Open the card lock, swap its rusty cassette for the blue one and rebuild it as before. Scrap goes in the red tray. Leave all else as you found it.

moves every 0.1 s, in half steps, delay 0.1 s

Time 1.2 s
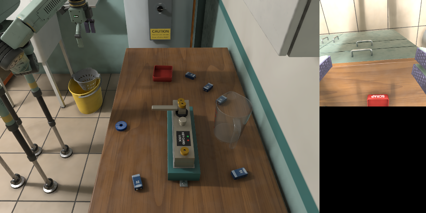C543 R415625492500600500510500600120e359607436

hold
R500494500
R500482500e500482500
R500466500e500464500
R500452500e500454500
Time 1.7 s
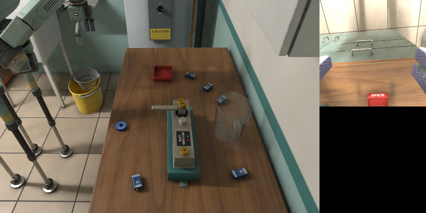C543 R415622492500600500510500600120e359606436

R500446500e501452504
R500450500e501454502
R500458500e500458500
R500462500e500460500
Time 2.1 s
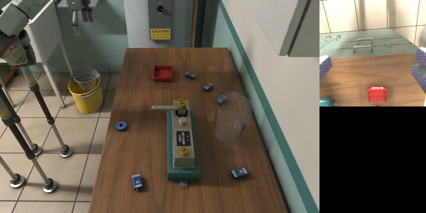C543 R415611492500600500510500600120e359596437

R500468500e499462498
R500480500e498472494
hold
hold
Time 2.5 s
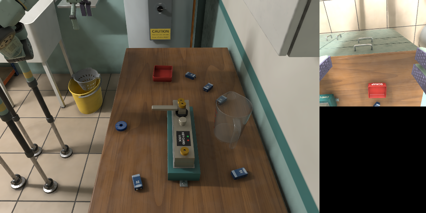C543 R415605492500600500510500600120e359588436

hold
hold
hold
B503498500
B510493500
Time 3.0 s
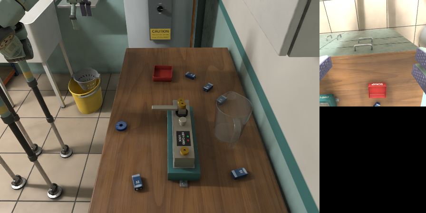C543 R415606492500600500510500600120e359588436

B519486500
B527479500
B535473500
B542469500
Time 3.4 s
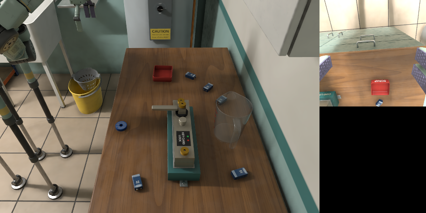C543 R421605487500600500510500600120e366588430

B547465500
B552462500
B554460500
B555459500
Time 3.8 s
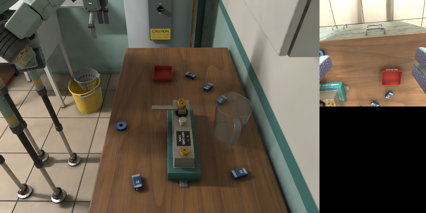C543 R439605470500600500510500600120e384588414

B553460500
B551462500
B548464500
B542468500
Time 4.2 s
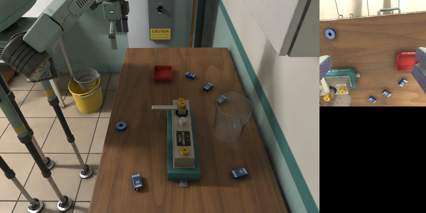C543 R460606451500600500510500600120e405588394

B536473500
B527480500
B519487500
B510493500
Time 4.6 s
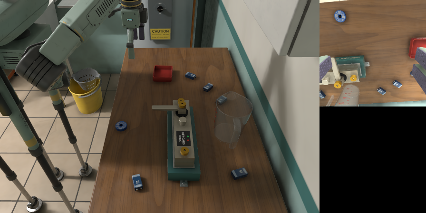C543 R475606437500600500510500600120e419588381

hold
hold
hold
hold
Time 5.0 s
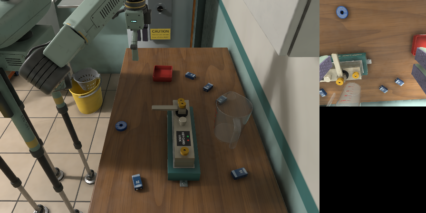C543 R477605436500600500510500600120e422588379

hold
R508504491500536500460
R517508482500572500460e487492500
R522512476500594500460e495500497
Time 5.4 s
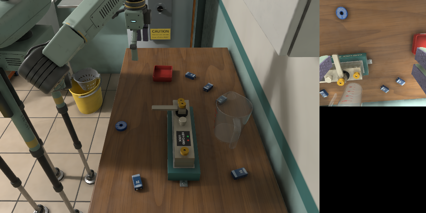C543 R478606435500600500519500598119e421587379

R524512476500600500460e499504496
R523512474500606500460e497502497
R522510476500604500460e497502499
R524512476500606500460e499504498
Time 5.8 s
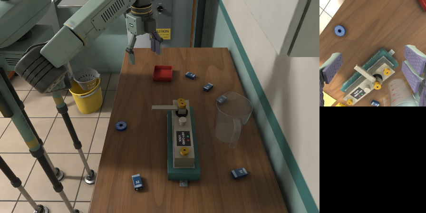C543 R483608430500600500579500561090e420587379

R526512475499606498460e499504498
R524512476499604498464e501502497
R522512476500604500500e501502497
R522512476500604500500e502502499
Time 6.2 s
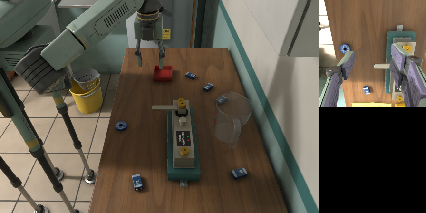C543 R488611425500600500599500487053e420588378

R524512476500604500500e502502499
R524510476500604500500e504504499
R524512476500606500500e504502499
R524512476499604498500e503502501
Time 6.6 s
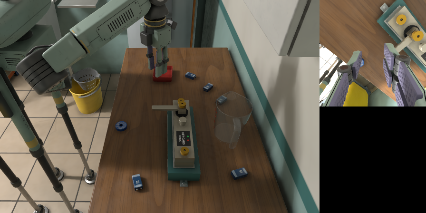C543 R493613419499600500562501422036e421588378

R523512474499606498500e504502501
R522512476500604500500e506502500
R524512476500604500500e507500502
R524512476500604500500e507502502
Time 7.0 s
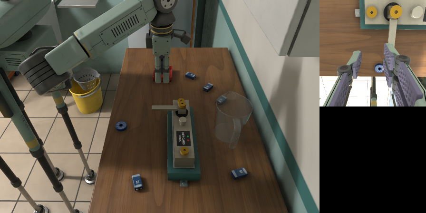C543 R498616414500600500489500401035e422588378

R524510476500604500500e509502503
R522512476500604500500e509502501
R522512476498606501500e509502503
R523512474498606501500e511506501
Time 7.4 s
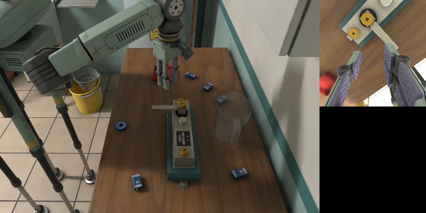C543 R503619409500600501423500436035e424589379

R523510474499606498500e519522494
R524512476499604498500e522530491
R524514476500604500500e516512499
R523512478500596500500e507492508
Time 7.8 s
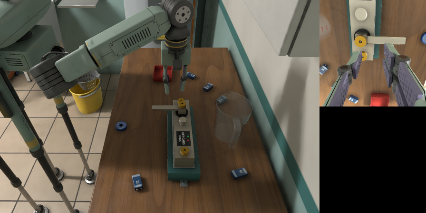C543 R508621404500600500400500509035e427593378

R517508482500580500500
R511504488500546500500
hold
hold
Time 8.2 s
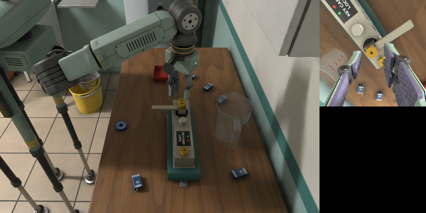C543 R512623400500600500420500561035e429591380

hold
hold
R506510506
R510522514498502501500
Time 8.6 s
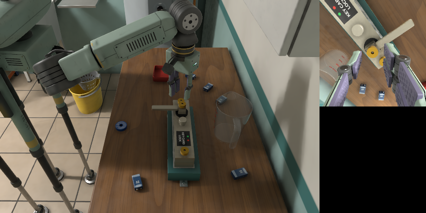C543 R512623400500600500421500561036e429591380

R513536515
R510544512500500500500
R506544506
R503538501
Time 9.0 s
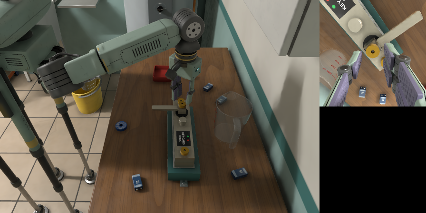C543 R514631403499600500421500561036e431593380

R500530500
R498522501499498498464
hold
R500502500500500500500
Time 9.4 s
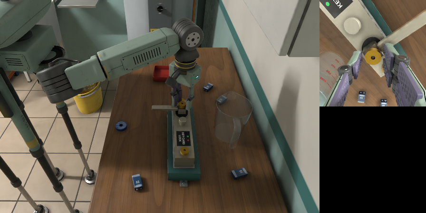C543 R514637403500600499421501561032e430596377

hold
hold
hold
hold
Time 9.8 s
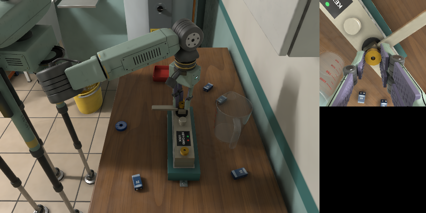C543 R514637403500600499421500561023e430596377

hold
hold
hold
R498498501502482499500
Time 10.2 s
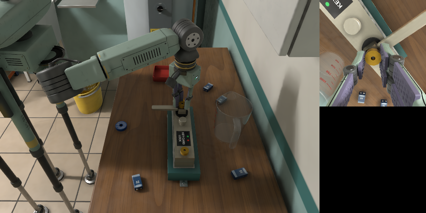C543 R514637403500600499421500561023e430596377

R498498501502458499500
R499498503500428500500
R501498502501404502500
R501498502501394502500
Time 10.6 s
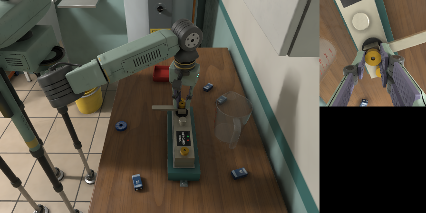C543 R514637403500600500404500527023e430598376

R501498502500392500500
R501498502500394500500
R501498502500392500500
R501498502500390500500e515530493
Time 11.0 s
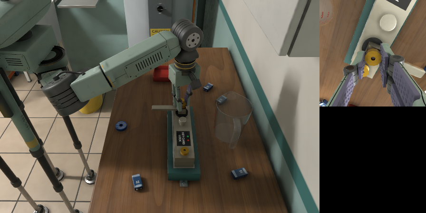C543 R514637403500600500413500451023e433603374

R503498501500392500500
R503498501500392500500e506510500
R503498501500394500500e499496503
R503498501499392498500
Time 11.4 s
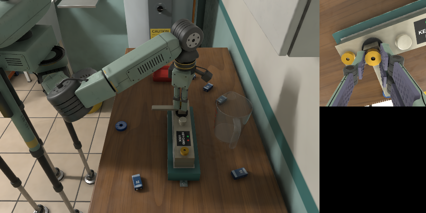C543 R514637403499600500474500403023e435608373

R503498501499390498500e498494501
R503498501500392500500
R505498503500394500500
R503498503502394499500e499494503
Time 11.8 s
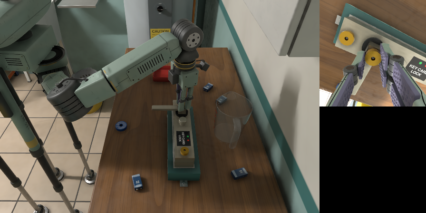C543 R514637402499600500551500414023e435608373

R503498503501392497500
R503498503501392497500
R503498503502392499500e499494503
R504498505502392499500
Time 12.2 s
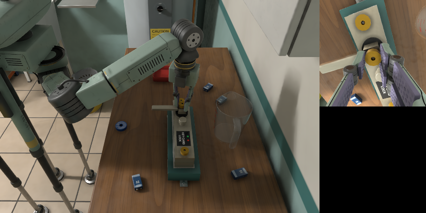C543 R514637402500600499597500476023e435609373

R504498505502392499500
R502498506502394499500e498494501
R502498506502392499500
R502498506500390500500e504504501
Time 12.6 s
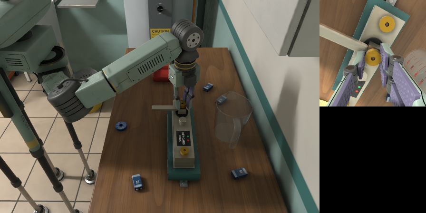C543 R514637402500600500585500552023e435608373

R502498506500394500500e499494503
R502498506500390500500
R500498506500394500500e504506501
R499498504500412500500
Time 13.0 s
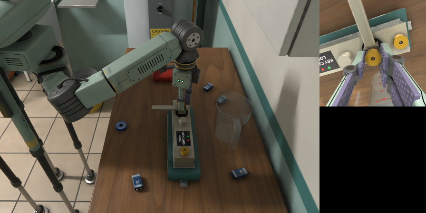C543 R514637402500600500523500597023e435608373

R499498504500434500500
R499498504500464500500
hold
hold
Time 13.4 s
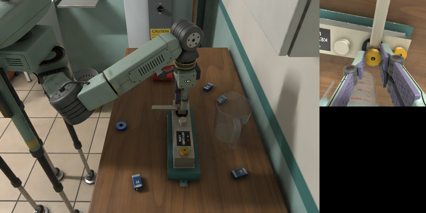C543 R514637402500600500483500599023e436610373

hold
R500500500
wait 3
R499498503500514500510
R499498504500532500500
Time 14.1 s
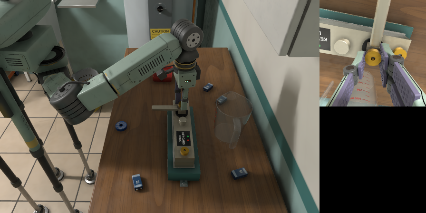C543 R514637402500600500484500599023e436610373

R499498504500566500500
R499500503500596500500
R500500500502612499500
R499500498502612499500
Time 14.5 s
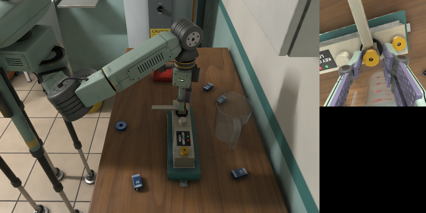C543 R514637403500600500537500593033e435608374

R499500498500614500500
R500500500500614500500
R500500500500614500500e486468510
R500500500500614500500
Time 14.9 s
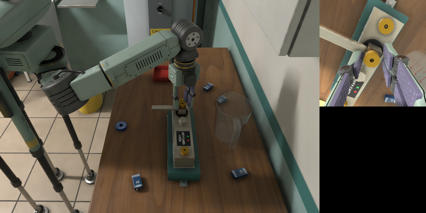C543 R514637403500600500594500535033e433603375

R500498500502614499500e494482506
R500498500502612499500e498496501
R500500500500614500500e498496501
R500500500500612500500e500500500
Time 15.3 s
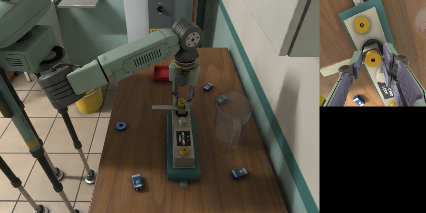C543 R514637403500600500589500454033e431599376

R500500500500614500500e500500500
R500502500500612500500e501506497
R500500500500612500500
R500500500500614500500e500502500
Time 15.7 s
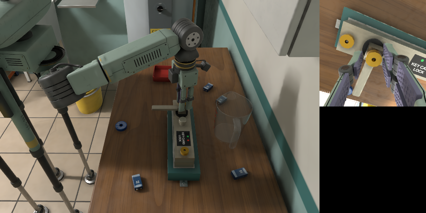C543 R514637403500600500526500403033e431599376

R500498500500614500500
R500500500500612500500e501506497
R500500500500612500500
R500502500500612500500e499502498
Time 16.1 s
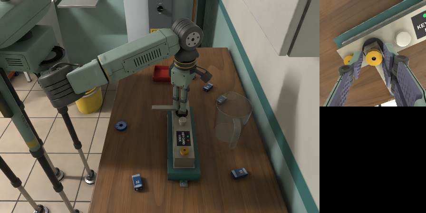C543 R514637403500600500445500416033e431598376

R500500500500614500500e499502498
R500500500500614500500e501506497
R500500500500612500500e500502500
R500500500500608500500e499496503
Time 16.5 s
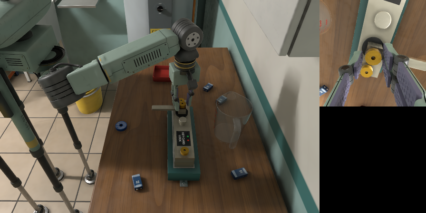C543 R514637403500600500401500485033e431599376

R500500500500592500500e501504497
R500500500500572500488
R500500500
R500500500500494500500
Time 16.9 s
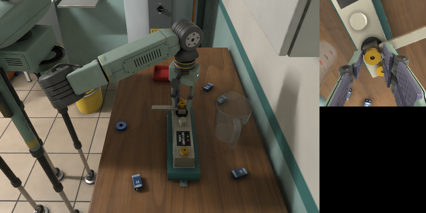C543 R514637403500600500410500544031e431599376

R500500500500444500500
R498500501500406500500e512530490
R500500500500390500500
R500500500500386500496
